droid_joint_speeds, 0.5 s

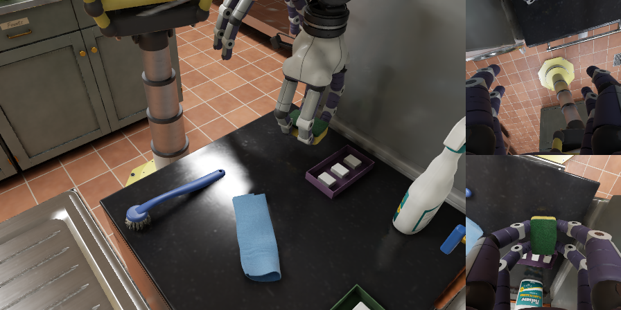R joints 115 -13 -113 65 -55 76 129, 664 218 924, 0 0 -100, -50 86 0, 49, tips 29 -36 234, 29 39 234, -29 38 234, -29 -38 234. L joints -25 147 48 133 133 -63 159, 412 220 1027, 0 0 -100, 0 -100 0, 202, tips 29 117 235, 29 -117 234, -29 -117 234, -29 117 234. Torso joints 548. Camera 1205 -209 1467, -66 28 -70, 39 92 0

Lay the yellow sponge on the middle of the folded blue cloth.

[0.02, 0.17, -0.12, -0.06, 0.05, 0.03, 0.27, 0.83, 0.000, 0.000, 0.000, 0.000, 0.000, 0.000, 0.000, 0.000, 0.000, 0.000, 0.000, 0.000, 0.00, 0.00, 0.00, 0.00, 0.00, 0.00, 0.00, 0.00, 0.000, 0.000, 0.000, 0.000, 0.000, 0.000, 0.000, 0.000, 0.000, 0.000, 0.000, 0.000, 0.001]
